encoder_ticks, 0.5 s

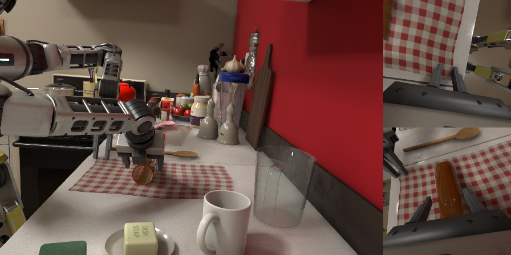R joints 77 23 -88 77 -68 56 -54, 488 44 39, -9 67 -74, 99 13 0, 76. L joints 104 59 -123 132 -94 50 -13, 324 148 16, 4 -34 -94, -99 -13 0, 24. Torso joints 442. Base. Camera 697 -739 317, -11 97 -20, 99 13 8
2927,2306,1049,2929,1278,2683,1428,76,3227,2722,652,3548,974,2618,1902,24,442,0,0,2048

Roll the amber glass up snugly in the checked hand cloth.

2982,2416,1067,3037,1304,2736,1461,44,3224,2721,649,3547,970,2616,1902,24,441,0,0,2048
